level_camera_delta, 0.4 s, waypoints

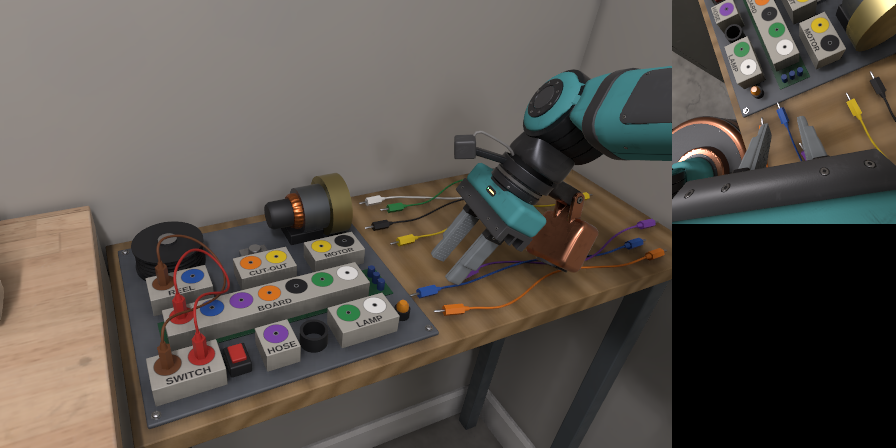R 166 416 521, -50 86 -12, -23 0 97, 38. Camera 461, 3 57 82, 100 -5 0

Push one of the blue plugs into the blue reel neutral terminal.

R489516492500552504500
